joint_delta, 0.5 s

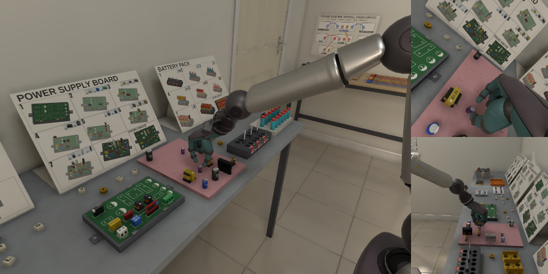R joints 27 28 35 96 -32 25 21, 621 21 834, 0 0 -100, 100 6 0, 11, tips 15 29 124, 15 65 126, 7 43 74, -10 40 66, -21 39 59. Torso joints 483. Base. Camera 182 514 1251, 58 -68 -45, -76 -65 2

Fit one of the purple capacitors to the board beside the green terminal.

R478512471513480471524501t500500500i501500500m500500500r500500500l500500500 B500500500
